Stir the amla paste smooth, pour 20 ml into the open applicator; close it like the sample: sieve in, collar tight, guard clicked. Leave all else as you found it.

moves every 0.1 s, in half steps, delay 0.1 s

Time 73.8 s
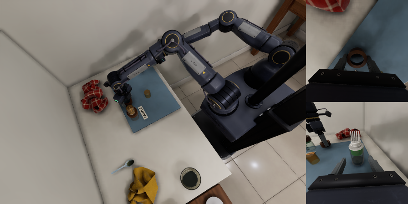C564 R466704418411530464463500593070e593662449 L441711353500600500548500588059e510631383

R486508492 L523436578500526500500
R482510492 L527434588500530500500e550474527
R478510490 L527436592500532500500e548480525
R478510488 L528440596500534500500e544482521
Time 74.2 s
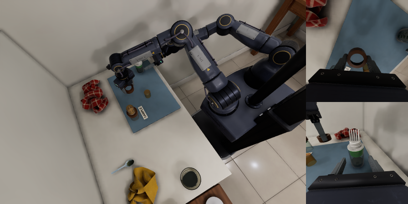C564 R462706417411529465464500593070e590664446 L446698370500600500564500577059e520624388

R480508490 L528442598500534500500
R482508490 L530444598500534500500
R484508492 L530446598500534500500
R488506494 L530452600502534498500
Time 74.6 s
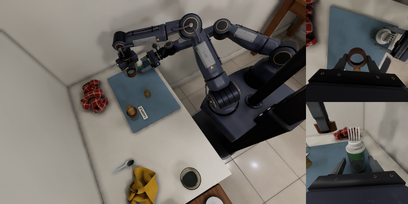C564 R457709414411529465463500593070e584668440 L452685394499600499583501556059e531619392

R490502494 L528462596502534498500
R492500494 L525476584500530500500
R496500496 L521490568500524500500
R500500498 L515498544502514500500e504516514
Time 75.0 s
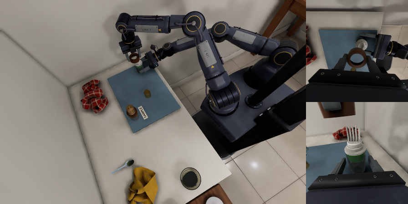C564 R455710413411529465463500593070e582669437 L457679412500600499593500536059e533620394

R500498500 L508504520502506500500e500512510
L506502508500504500500
hold
hold
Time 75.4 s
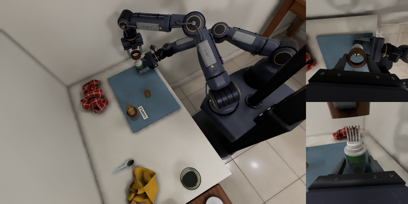C564 R454710413411529465464500593070e582669436 L457680415500600500594500533059e534621396

R502498500500500500470
hold
R504498498
hold
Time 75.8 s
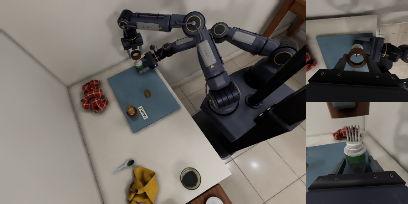C564 R454710413411529465464500593070e582669436 L457680414500600500594500533059e534621396

hold
hold
hold
hold
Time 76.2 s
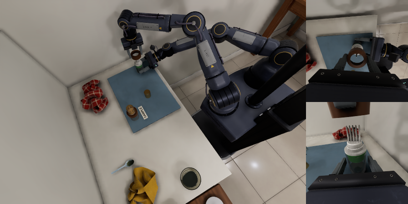C564 R455710413411529465464500593052e582669436 L457680414500600500594500533059e534621396

hold
hold
hold
hold
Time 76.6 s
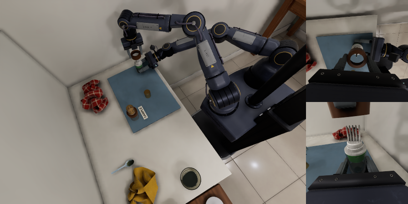C564 R455710413411529465464500593051e582669436 L457680414500600500594500533059e534621396

hold
hold
L504506500
L504516502502500502500
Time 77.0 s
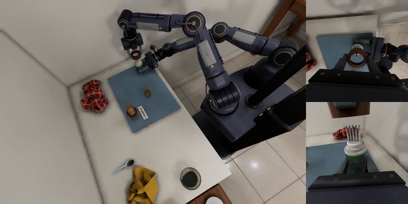C564 R455710413411529465464500593051e582669436 L457680414500600500594500533059e534621396

L504536502
L504554500
L502560498
L502552498
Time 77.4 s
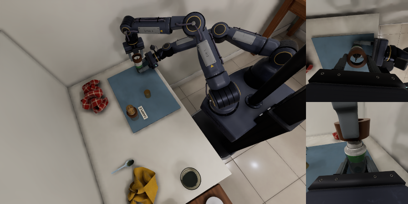C564 R455710413411529465464500593051e582669436 L458691415500600500594500533059e534623398

L502540500
L504526500
L504518500
L504512500
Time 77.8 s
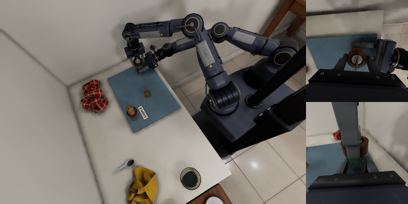C564 R454710413411529465464500593051e582669436 L458698415500600500594500533059e534625399

hold
hold
L502500500500536500500e496504500
L502500500500576500500
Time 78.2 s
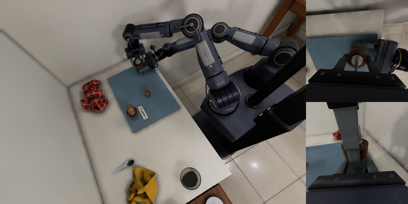C564 R455710413411529465464500593051e582669436 L458699415500600500595500531059e534626399

L504500500500600500500
L504500500500610500500
L504500500500614500500e488486484
L504500500500614500500
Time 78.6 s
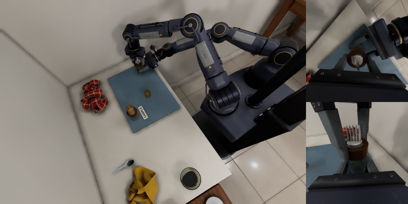C564 R455710413411529465464500593051e582669436 L458699415500600500587500450059e532622396

L504500500500612500500
L504500500500612498500e488490482
L504500500500614498500
L504500500500612500500
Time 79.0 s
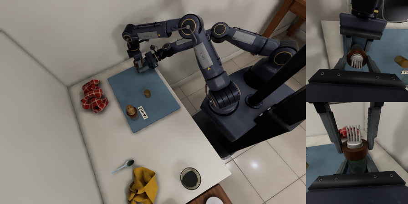C564 R455710413411529465464500593051e582669436 L458699415500600500523500403059e530619392

L504500498500612500500
L504500498500612498500
L504500498500612498500e484494482
Re500510500 L504500498500610500500e490500494
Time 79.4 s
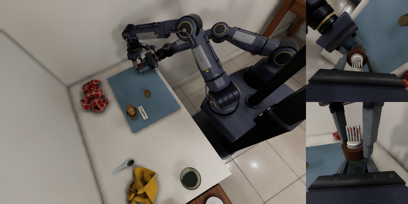C564 R455710413411529465464500593051e582669436 L458699415500600500445500416059e527616387

L504500498500614500500e484494480
L504500498500614500500
L504502498500614500500
L504502498500612500500
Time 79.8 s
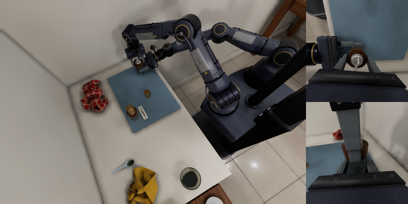C564 R455710413411529465464500593051e582670437 L458699415500600500403500474059e525614383

L502502498500612500500e484500484
L502502498500610500500
L502500498500606500500
L502500498500588500500
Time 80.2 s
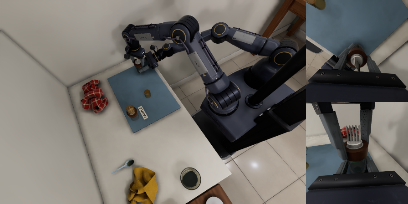C564 R455710413411529465464500593051e582670437 L458699415500600500420500559059e521612377

L502500498500556500500
hold
hold
hold
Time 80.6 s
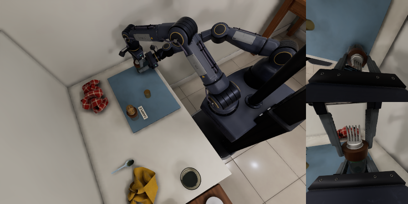C564 R455710413411529465464500593051e582670437 L458699415500600500437500577059e520612375

L502500498500500500510
hold
hold
hold
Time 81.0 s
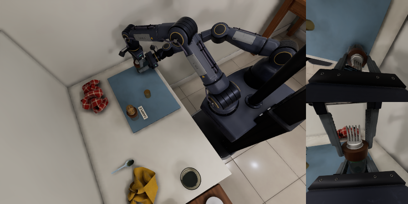C564 R455710413411529465464500593051e582670437 L458699415500600500437500578059e520612375

hold
hold
L504498500500480500500
L504498500500444500500
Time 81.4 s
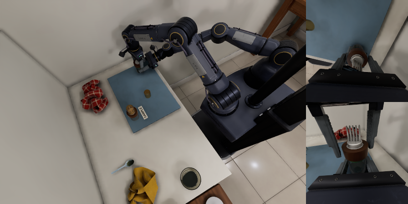C564 R454710413411529465464500593051e582670437 L458700415500600500433500574069e520612376

L504498500500414500500
L502498500500398500500e514510528
L502496500500388500500
L502496500498390500500
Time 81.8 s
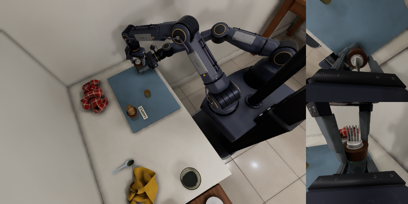C564 R454710413411529465464500593051e582670437 L458700415501600500403501523069e522613379

L504498500500386500500
L504498500500388500500
L502498500500388500500e514516530
L502498500500390500500
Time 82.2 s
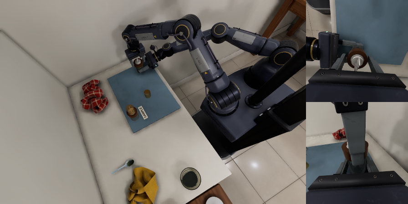C564 R454710413411529465464500593051e582670437 L458700415501600500424501435069e526615385

L504498500500390500500
L502498498500390500500
L502498500500388500500
L502498500500386500500e512522528
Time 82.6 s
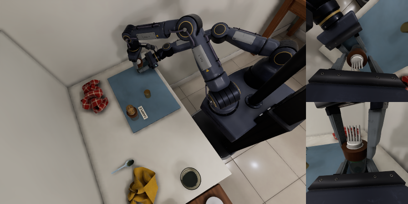C564 R454710413411529465464500593051e582670437 L458700415501600501484501401069e528617388

L504498500500386500500
L504498500498390500500
L502498498500390500500
L502498500500388500500e510522524
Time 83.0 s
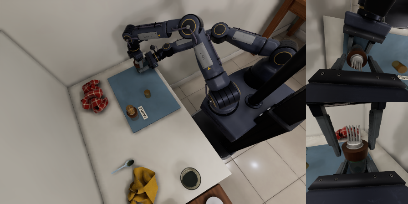C564 R455710413411529465464500593051e582670437 L458700415500600500569500428069e531621394

L504498500500388500500
L502498500500388500500
L502498498500392500500
L502498498500398500500e506524518
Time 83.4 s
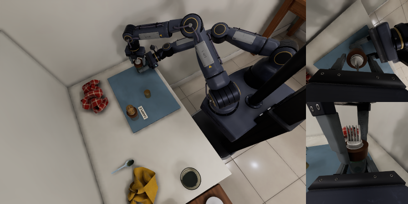C564 R455710413411529465464500593051e582670437 L458699415500600501600500490069e533624398

L504498500500424502500
L504498500500462502500
hold
hold
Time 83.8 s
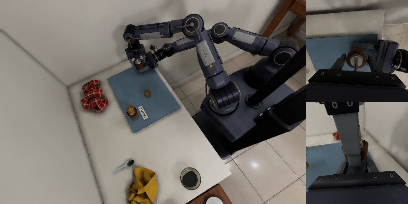C564 R455710413411529465464500593051e582670437 L458700415499600500594501534069e535627400

L502498498500502500481
hold
hold
hold
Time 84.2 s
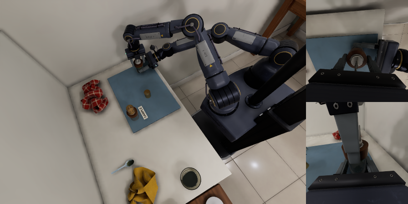C564 R455710413411529465464500593051e582670437 L458700415499600500594501533059e534627400

hold
hold
L504498500500520500500
L504498500500556500500
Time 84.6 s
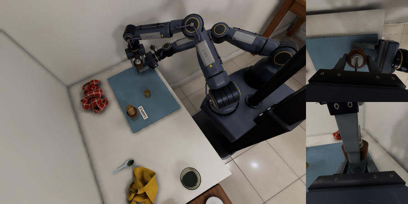C564 R455710413411529465464500593051e582670437 L458700415499600500595501532059e534627400

L504498500500586500500
L502498500500602500500e488490486
L502498500500608498500
L504498500500612500500
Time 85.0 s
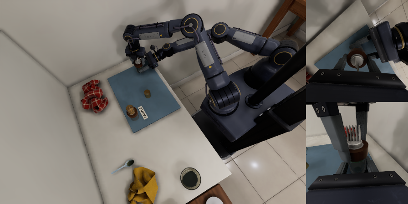C564 R455710414411529465464500593051e582670437 L458700415500600500591500460059e533623397

L504498500500612500500
L504498500500612500500e486488484
L504498498500612500500
L504498498500612500500
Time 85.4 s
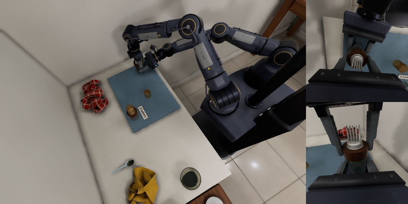C564 R455710413411529465464500593051e582670437 L458700415500600500543500409059e531620393

L504498500500614500500
L504498500500614500500e484494482
L504498500500614500500
L504498500500612500500
